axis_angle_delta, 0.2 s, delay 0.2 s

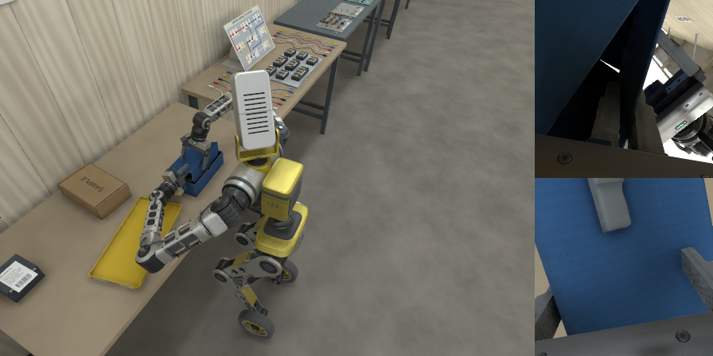R 389 -75 115, 14 31 -94, 99 -5 13, 100. L 391 -24 118, 0 -100 -2, 39 -2 92, 9. Base. Camera -345 850 1199, 26 -65 -72, -92 -40 3

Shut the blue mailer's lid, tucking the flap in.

right position: 0.1 0.0 -0.2; rotation: -0.22 -0.97 0.00 0.7; gripper: 10.0
left position: -0.4 0.0 -0.2; rotation: -0.42 -0.62 -0.66 1.4; gripper: 0.0
base: 0.0 0.0 0.0
